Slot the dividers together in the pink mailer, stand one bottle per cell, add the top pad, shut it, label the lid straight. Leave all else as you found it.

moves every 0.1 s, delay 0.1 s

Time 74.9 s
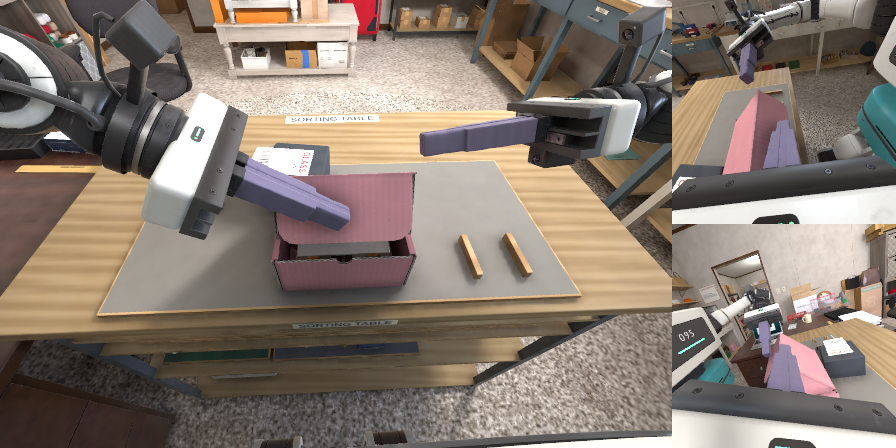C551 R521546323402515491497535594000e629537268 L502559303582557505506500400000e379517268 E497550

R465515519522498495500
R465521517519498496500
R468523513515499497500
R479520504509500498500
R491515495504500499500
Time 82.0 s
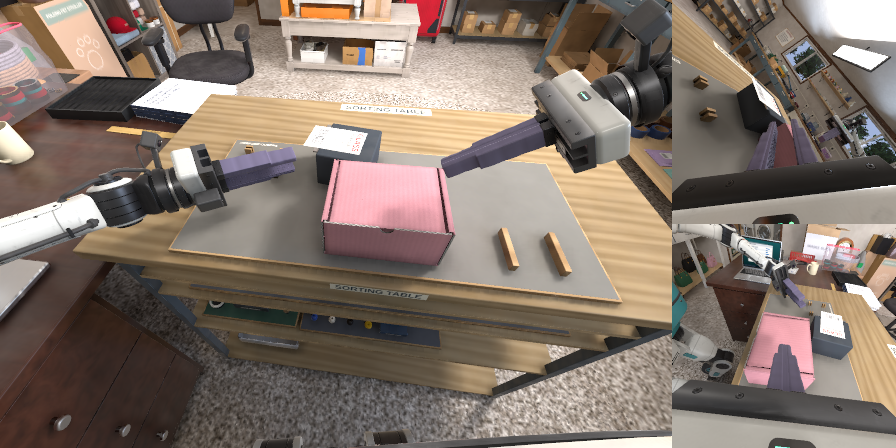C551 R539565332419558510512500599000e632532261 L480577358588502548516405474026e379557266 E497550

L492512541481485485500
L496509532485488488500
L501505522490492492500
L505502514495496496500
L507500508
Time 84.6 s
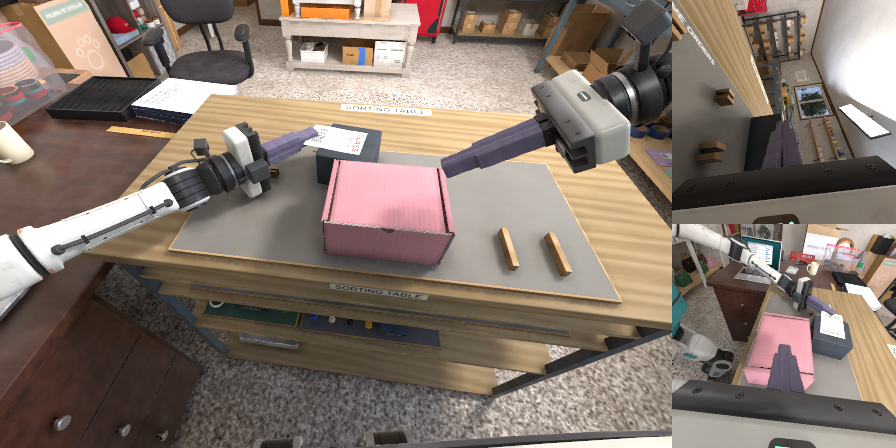C551 R539565332419558510512501599000e632532261 L489578381578499563500400500000e393563279 E497550

L503477493500499500500
L509481481500498500500
L516484467500497500500
L522487457500497500500
L524489452500497500500
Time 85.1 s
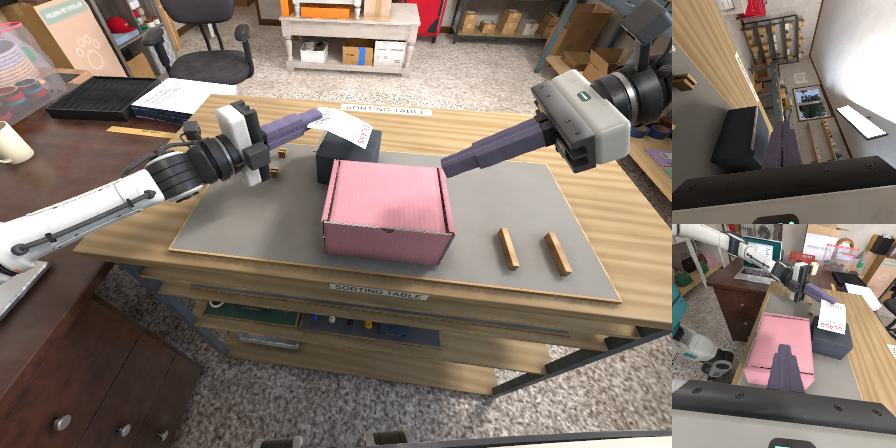C551 R539565332419557510512500599000e632532261 L494567370575500566500400500000e389567273 E497550

L525493450500496500500
L526498450500494499500e521549475
L524503453501494499500e526549474
Re501497498 L521506459501496500500e525539476
L515506472500497500500e518525483
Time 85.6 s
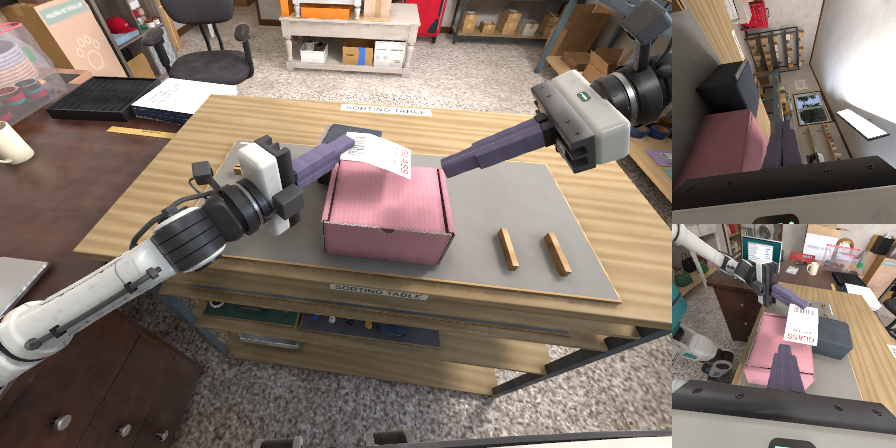C551 R539565332419557509512501599000e632531261 L507565344569500573500400500000e399590260 E497550

L508506485e511514489
L504505494e504506494
Le500501498
hold
hold
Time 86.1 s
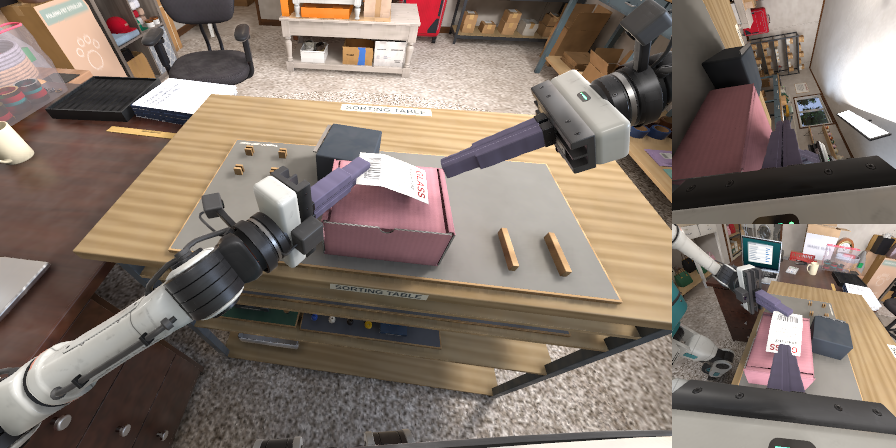C551 R539565332419558510512500599000e632531261 L510568338567500574500400500000e402594257 E497550

R490507501 L500506500
R482514502 L500512500
R483517502 L500514500
R489517501 L500510500
R495517500 L500505500
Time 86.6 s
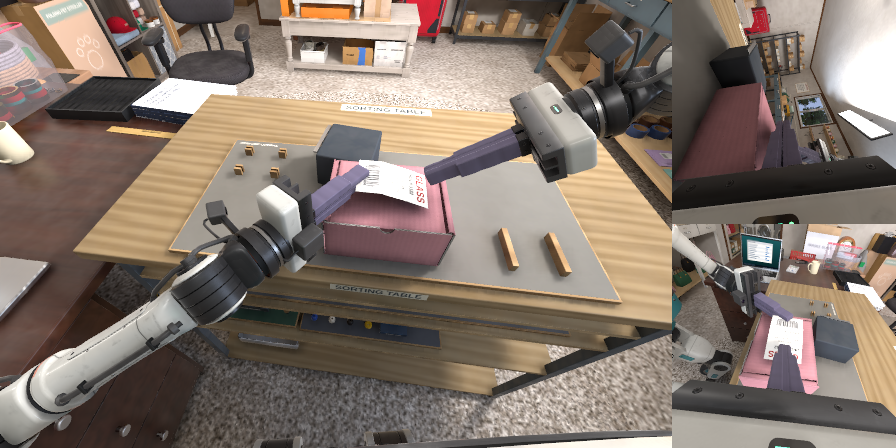C551 R533571333419558509512501599000e630533265 L510572338567500574500400500000e402595253 E497550

R499515500 L500502500
R500512500
R500508500 L500500500500500500510
R500505500 L500500500500500500509
hold
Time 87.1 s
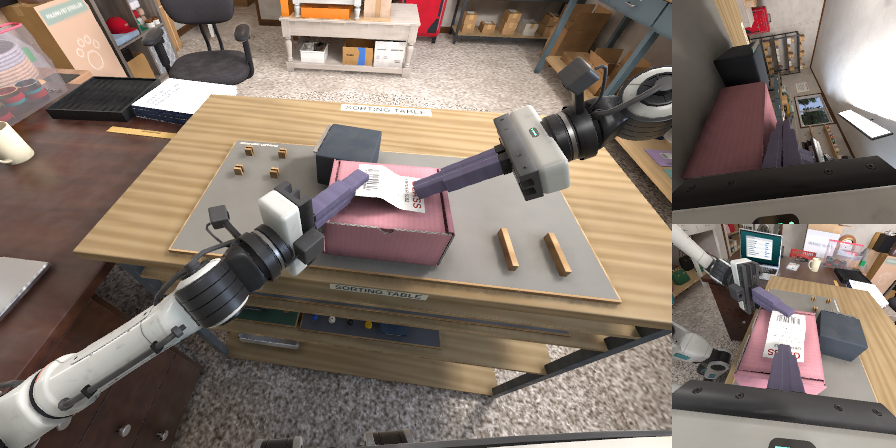C551 R532577333418557510512500599000e630534266 L510573338567500574500400500000e402596253 E497550

hold
R501504500
hold
hold
hold
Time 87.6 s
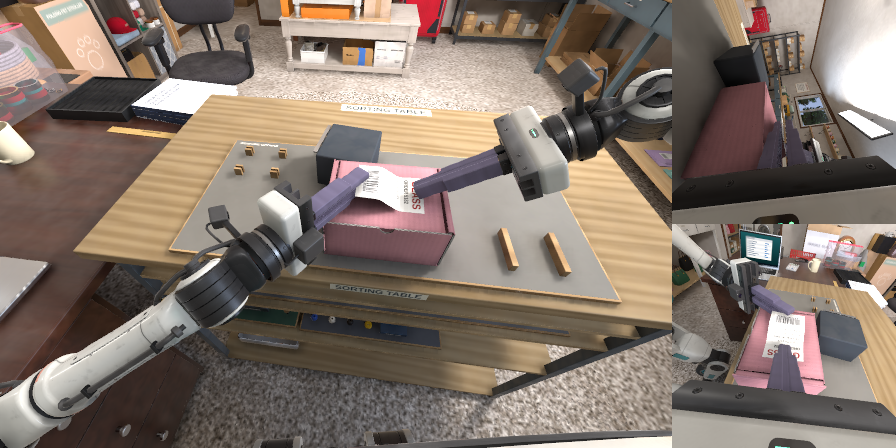C551 R532577333418557510512500599000e630534266 L510573338567500574500400500009e402596253 E497550

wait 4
L501500501
hold
L500500502
hold
hold
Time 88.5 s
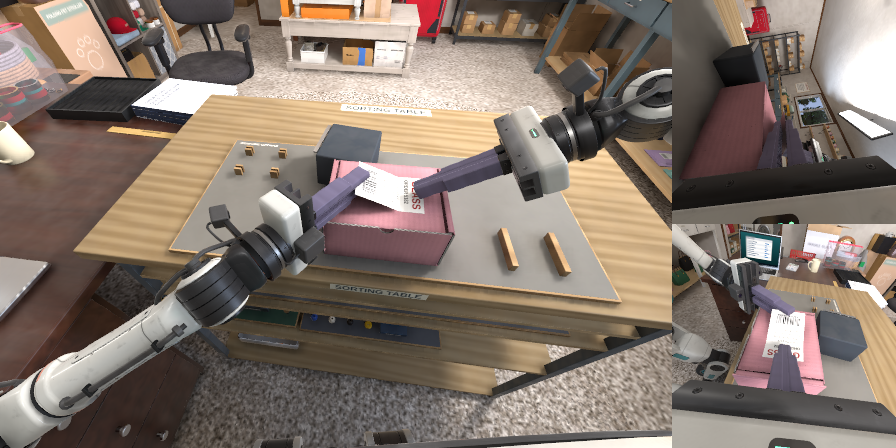C551 R532577333418557510512500599000e630534265 L511573338567500574500400500009e402596254 E497550

L490499501
L478496502
L467494502
L459492501
L455492499
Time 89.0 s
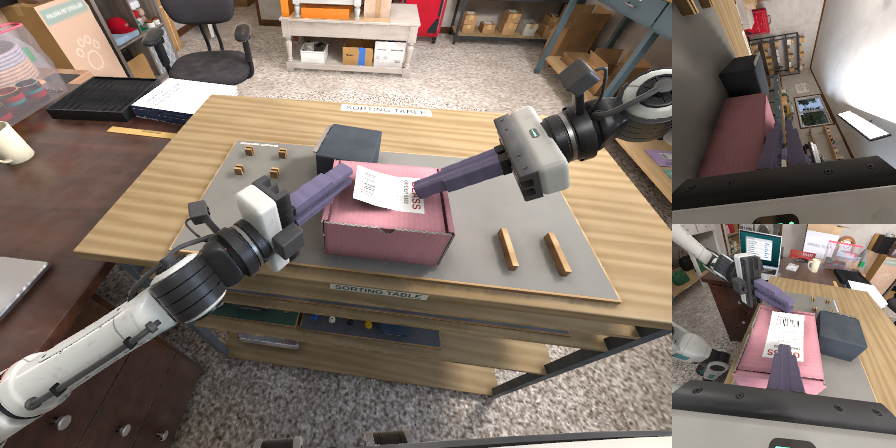C551 R532577333418557510512500599000e630534265 L499571339567500574500400500009e390588250 E497550

R499504499 L455492498
R493505500 L460492499
R486505502e494496509 L467493499
R480505502 L481496500
R476505502
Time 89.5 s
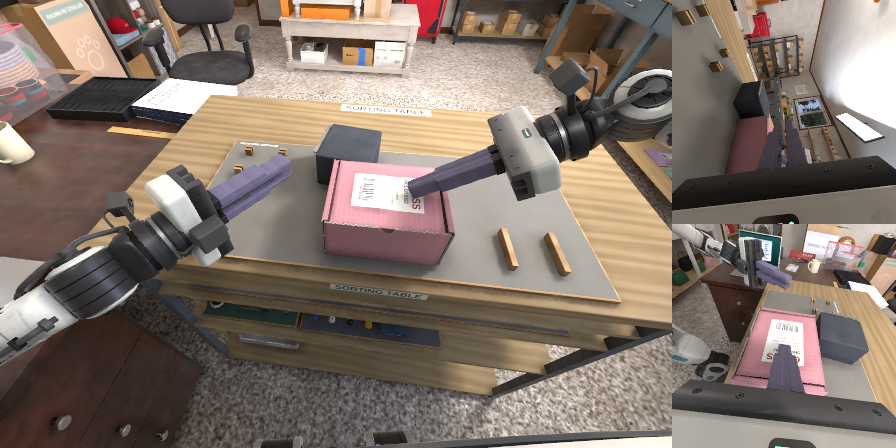C551 R527577334418557510512500599000e628533269 L478567338568500574500400500009e375574240 E497550

R475505503
R475505503
R474506503
R474505503
R476505503
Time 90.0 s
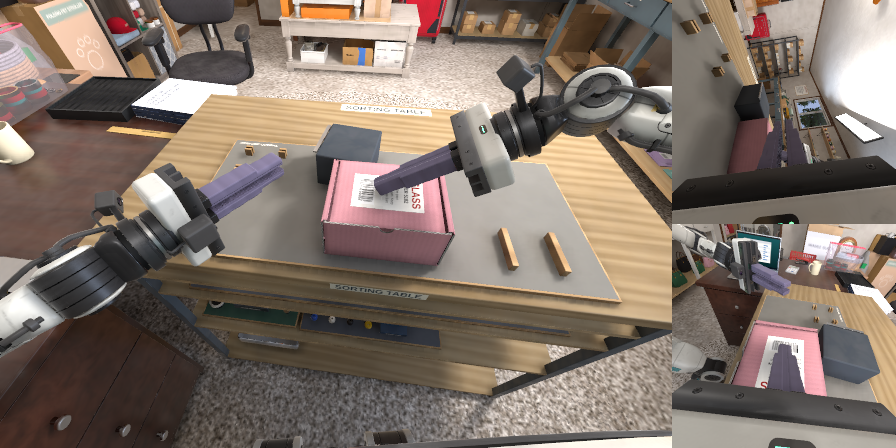C551 R513577336418557510512500599000e622532278 L478566338567500574500400500009e375574240 E497550

R479505503
R487505502
hold
hold
hold
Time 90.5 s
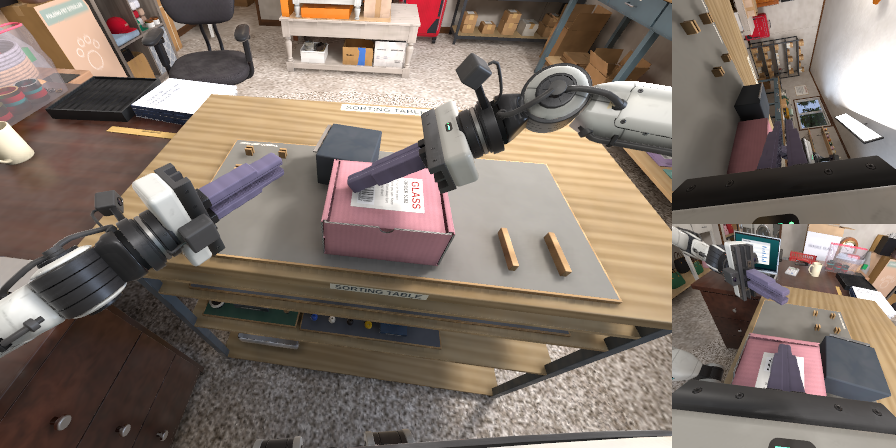C551 R506577337418557510512500599000e619532282 L478566338567500574500400500009e375574240 E497550

R500495499e501492499 L500501501500500500540
R500485499499500499540 L500501501500500500540
R500471500500500500540 L500500500500500500540
R500465500500500500540 L500500499500500500540
R500466500500500500540 L500500500500500500540
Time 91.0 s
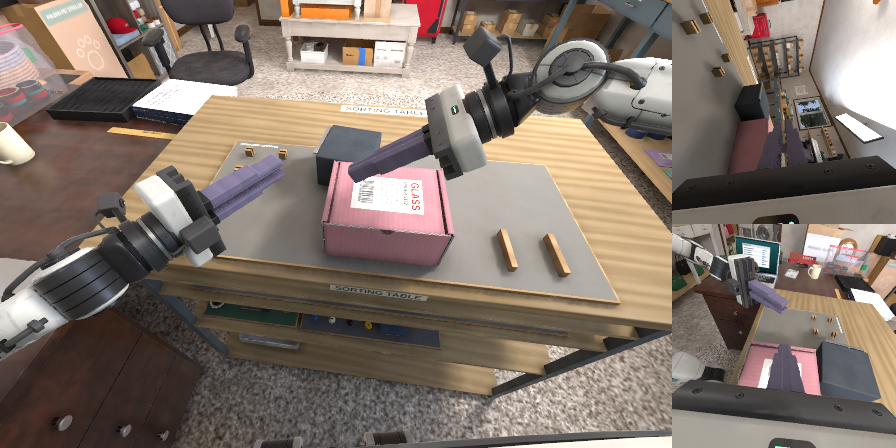C551 R506567336418557510512500599007e619527282 L478567338567500574500400500029e375575239 E497550

R500474500500500500540 L499500500500500500540
R500486500500500500540 L500500500500500500531
R500496500500500500532
hold
hold
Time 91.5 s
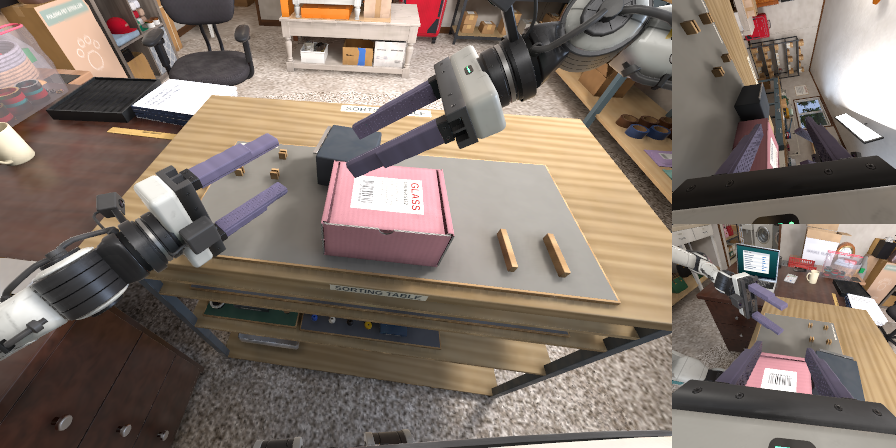C551 R506560336419557510512500599080e619525282 L478567338567500574500400500080e375575239 E497550

hold
hold
hold
hold
hold
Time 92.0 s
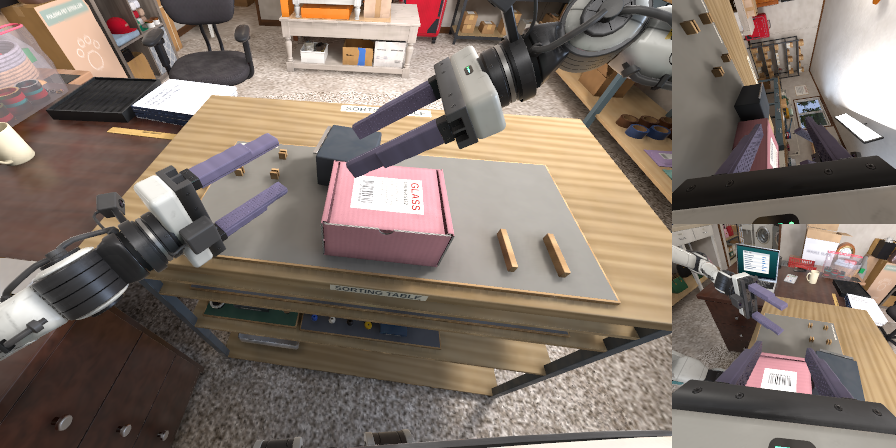C551 R506560336419557510512500599080e619525282 L478567338567500574500400500080e375575239 E497550

hold
